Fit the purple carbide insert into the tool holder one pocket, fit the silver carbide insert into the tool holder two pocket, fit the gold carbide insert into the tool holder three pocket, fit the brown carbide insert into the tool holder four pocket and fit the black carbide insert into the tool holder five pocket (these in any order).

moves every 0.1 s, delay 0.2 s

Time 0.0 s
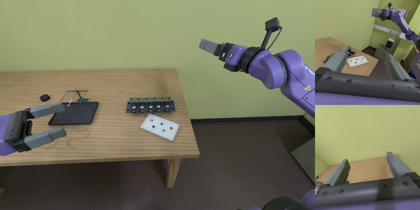C545 R549545370456507589587527541094e629576269 L435572310587507548548497413094e369584204

hold
R497506499499500499500
R492517497496501497500
R483533494493501494500
R476547492491501492500
R471556490490501491500
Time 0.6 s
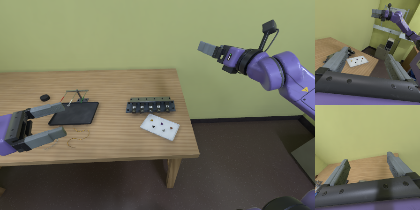C545 R546550369457511589588526539094e629576269 L435572310587507548548497413094e369584204

R470560489489502490500
R469561491489502490500
R468561496489502490500
R467561498489502490500
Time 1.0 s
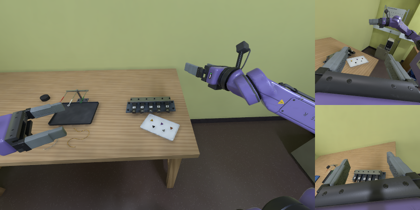C545 R538567366460525588591522536094e628573272 L435572310587507548548497413094e369584204

R467561497489502490500
R467562493489501490500
R468563488489501490500
R470563484489501490500
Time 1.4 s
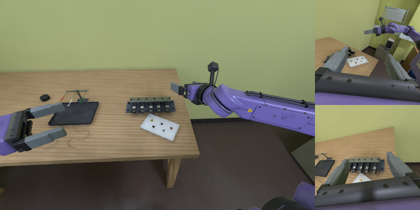C545 R527587365466540585594515531094e623564282 L435572310587507548548497413094e369584204

R472563480489502490500
R476556481489502490500
R480545485489502490500
R486531491489501491500
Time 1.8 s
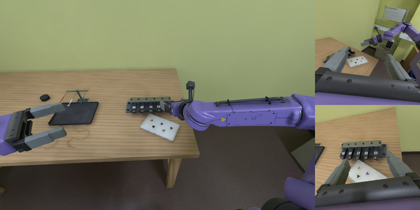C545 R515611359474556579596507527094e608555298 L435572310587507548548497413094e369584204

R490521495490501492500
R494512497493501495500
hold
hold
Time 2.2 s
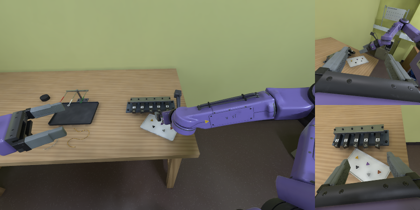C545 R511620357481567572597501525094e599552305 L435572310587507548548497413094e369584204

hold
R500501501500499500460
R497508505500495500460
R493516509500490500460
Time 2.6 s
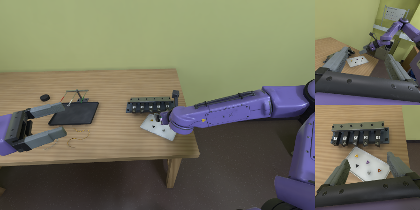C545 R511621357481568571597500525094e598552305 L435572310587507548548497413094e369584204

R490523512501484500469
R489526513501480501500
R490527512502477501500
R491528510502476501500
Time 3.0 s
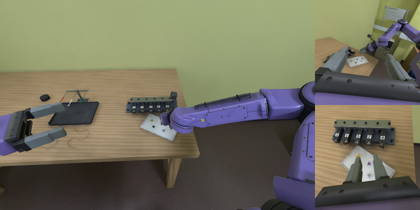C545 R508627360471567568592500539030e599556306 L435572310587507548548497413094e369584204

R493529506502476501500
R495528504501477501500
R497523502501479502500
R498516501501482502500
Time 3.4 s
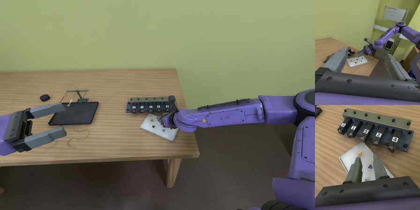C545 R505637363453566559578500563030e601562306 L435572310587507548548497413094e369584204

R499508500501488501500
hold
hold
R500500500
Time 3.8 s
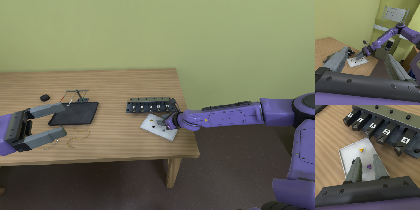C545 R505641364443565551567500575030e602564306 L435572310587507548548497413094e369584204

hold
R500501500500500500492
R500505500
R500510500
R500511500
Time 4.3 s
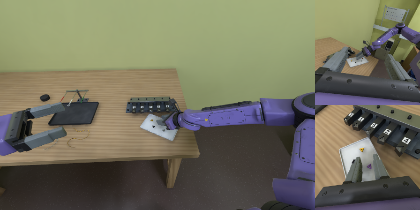C545 R505641364443565551566500575022e602564306 L435572310587507548548497413094e369584204

R500510500
hold
hold
hold
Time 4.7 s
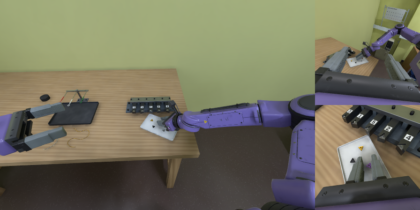C545 R505645364443565551566500575022e602567307 L435572310587507548548497413094e369584204

R500500499500501500478
hold
hold
hold
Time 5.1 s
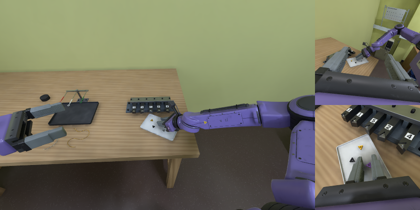C545 R505645364443565551567500574012e602567307 L435572310587507548548497413094e369584204

R500499500
R500495500
R500489501
R497480502500499500500
R491474505500498500500
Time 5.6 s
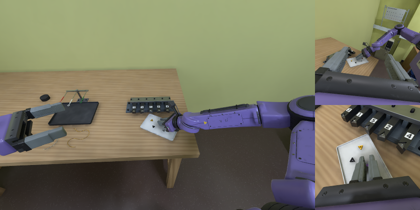C545 R505644363444565551567500574012e602566306 L435572310587507548548497413094e369584204

R478473511500497500500
R467477518
R458485523500497500500
R455492524
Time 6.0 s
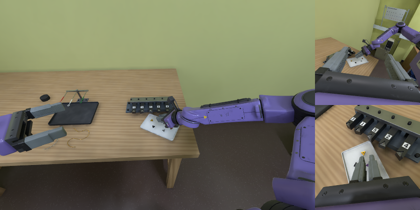C545 R500636366442565550565500576012e596558309 L435572310587507548548497413094e369584204

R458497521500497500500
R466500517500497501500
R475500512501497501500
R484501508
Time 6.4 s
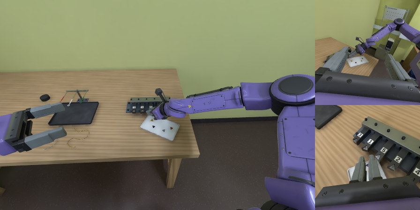C545 R486634373441565548563500578012e581555314 L435572310587507548548497413094e369584204

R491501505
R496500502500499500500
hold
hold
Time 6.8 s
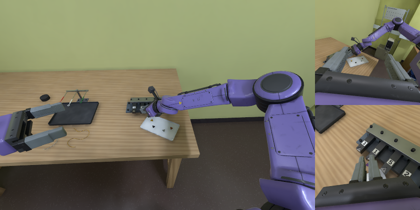C545 R480634376439564547561500579012e577555316 L435572310587507548548497413094e369584204

hold
R509500495
R518501491
R529500485
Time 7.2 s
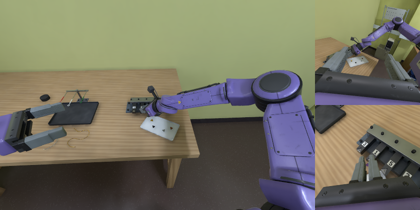C545 R480634376439564546561500579012e577555316 L435572310587507548548497413094e369584204

R536500481
R539500479
R540503479
R537511480
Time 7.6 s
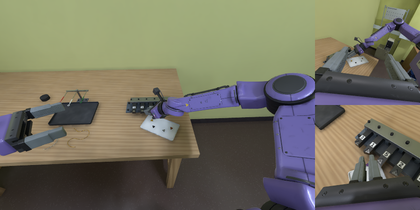C545 R490634371439564547561500579012e589556312 L435572310587507548548497412094e369584204

R532518482
R523524487
R514524493
R506521497
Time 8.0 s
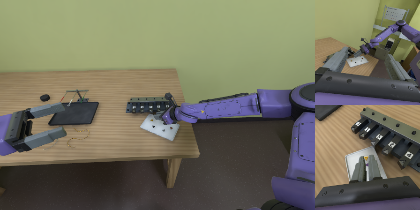C545 R502637365439564547561500579012e601560306 L435572310587507548548497412094e369584204

R503516499
R501510499
R501506499
hold
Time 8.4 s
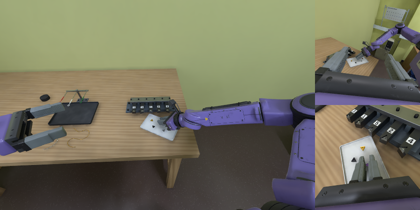C545 R504644363439564546561500579012e602565306 L435572310587507548548497413094e369584204

R500501500500500500515
hold
hold
hold
hold
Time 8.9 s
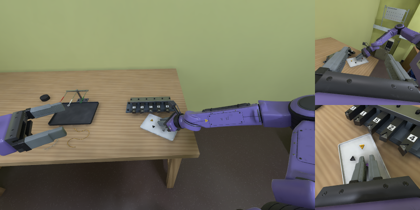C545 R505645363439564546561500579012e602566306 L435572310587507548548497413094e369584204

hold
hold
hold
R501499500
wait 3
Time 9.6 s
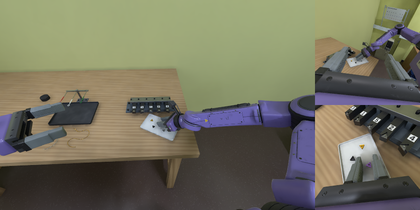C545 R505645363439564546561500579027e602566306 L435572310587507548548497413094e369584204

R500500500500500500473
hold
hold
hold
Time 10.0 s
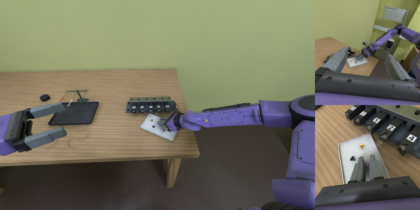C545 R505645363439564546561500579012e602566306 L435572310587507548548497413094e369584204

R500499499
R500495499
R499489500
R496480502
R490474505
R479473511500501500500
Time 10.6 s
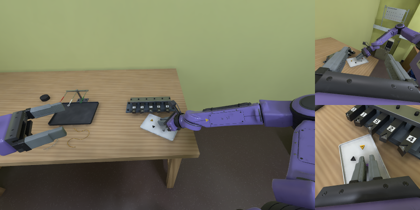C545 R505643363439564547561500579012e602563306 L435572310587507548548497413094e369584204

R467477518
R458485523
R455492524
R459497521
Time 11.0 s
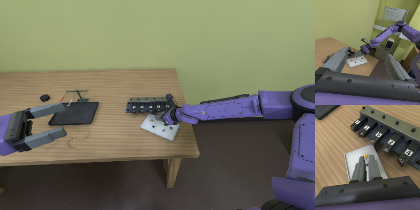C545 R497635368440564547561500579012e593556310 L435572310587507548548497413094e369584204

R466499517500501500500
R476501513
R484501509
R491501505
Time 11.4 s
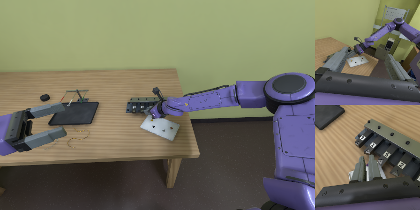C545 R484633374440565547562500579012e579555315 L435572310587507548548497413094e369584204

hold
hold
hold
R496500505
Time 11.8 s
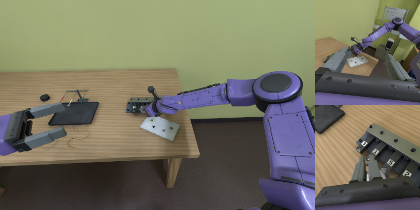C545 R480634376440565547562500578012e577555316 L435572310587507548548497413094e369584204

R492501510
R490502512
R492502510
R496503506
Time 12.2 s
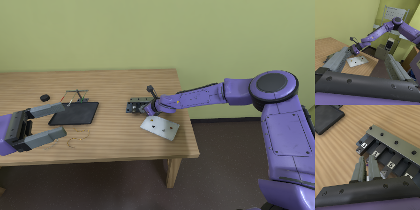C545 R479634378440565547562500578012e575555317 L435572310587507548548497413094e369584204

R499504502
R501504501
R501504500
R500503500
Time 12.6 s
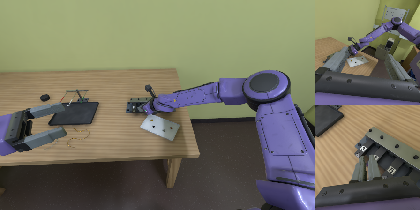C545 R477635380440565547562500578012e571556317 L435572310587507548548497413094e369584204

hold
hold
R500501500500500500510
R500501500500500500507
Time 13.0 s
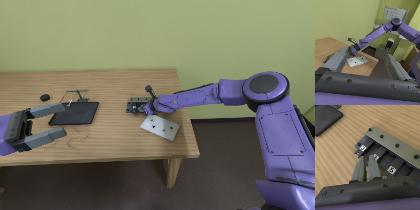C545 R477636380440564547562500578012e572557318 L435572310587507548548497412094e369584204

R501501501
R501497500
R500493499
R497493495
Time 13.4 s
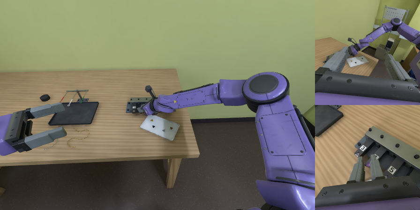C545 R477636380440564547562500578019e572557318 L435572310587507548548497413094e369584204

R494496491
R494503492
R496507495
hold
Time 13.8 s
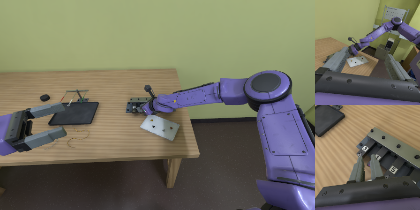C545 R476634378440564547562500578019e572556317 L435572310587507548548497412094e369584204

R500503500
hold
hold
R501498500500500500511
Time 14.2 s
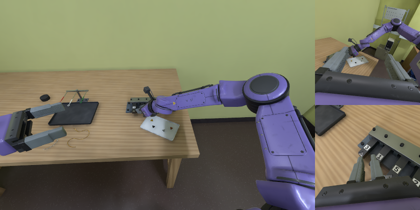C545 R475636378440564548562500578019e572558318 L435572310587507548548497413094e369584204

R502494499
R507492493500501499500
R514492486500502499500
R526494476499504499500
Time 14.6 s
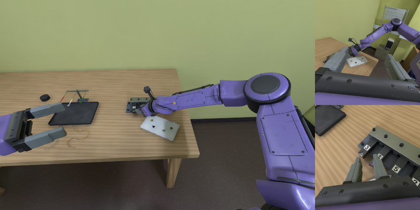C545 R476634377440564548562500578030e573556317 L435572310587507548548497413094e369584204

R537496469499505500500
R546499465499505500500
R550502464499505500500
R552508464499505499500
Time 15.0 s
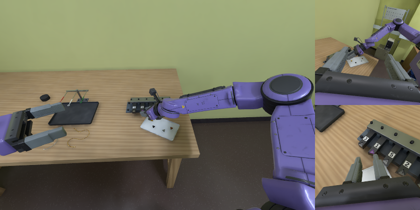C545 R487633368443565550566500575030e587557313 L435572310587507548548497412094e369584204

R550513466499505499500
R539517473499505499500
R527519481499505499500
R516518489499505499500
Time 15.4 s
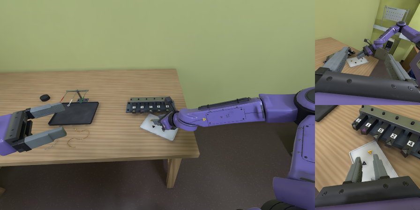C545 R504636357446566553570500571030e604561304 L435572310587507548548497412094e369584204

R509514494499504499500
R504509497
hold
R501501499500501500500
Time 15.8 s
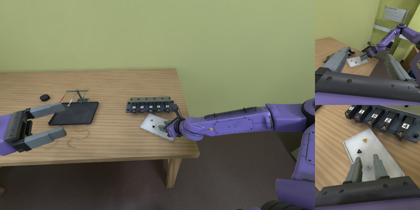C545 R508641354449567555574500568030e607564302 L435572310587507548548497413094e369584204

hold
hold
hold
R500505500500500500492
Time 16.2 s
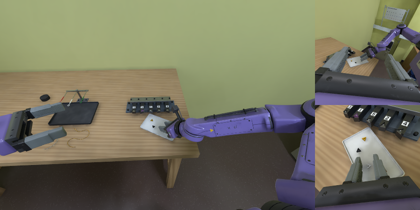C545 R508641353450567555574500567030e607565303 L435572310587507548548497413094e369584204

R500510500
R500512500
R499509500
R499505500
hold
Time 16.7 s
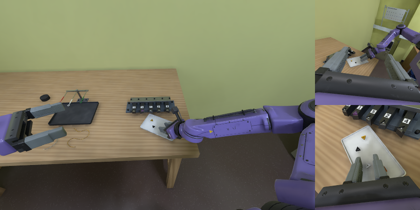C545 R508644353450567555574500567022e606566303 L435572310587507548548497413094e369584204

hold
hold
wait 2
R501500500500500500478
hold
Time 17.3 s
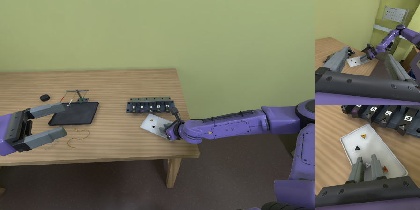C545 R508645353450567555574500567022e606567304 L435572310587507548548497413094e369584204

hold
hold
R500497500
R500493500
R500488500500502500500
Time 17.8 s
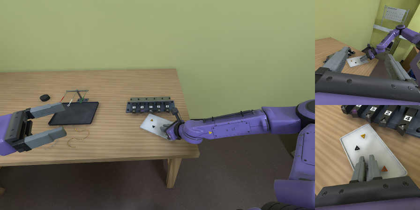C545 R508645353450567555574500567012e606567303 L435572310587507548548497413094e369584204

R499485501500507500500
R499484503500514500500
R499484504500519500500
R499485505500523500500
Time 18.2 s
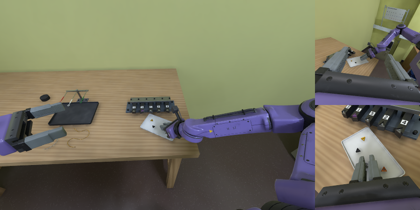C545 R508640354454567558579500562012e605565304 L435572310587507548548497412094e369584204

R498485507501524500500
R497487509501525499500
R496490512501524499500
R494493513500524499500
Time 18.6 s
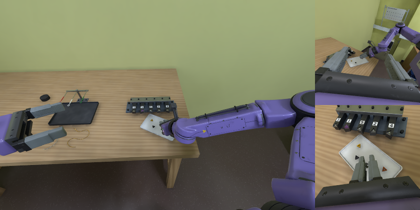C545 R507636356471567569592500538012e598562309 L435572310587507548548497413094e369584204

R494495514500524500500
R493497514500525500500
R494498513500525500500
R494499513500524500500
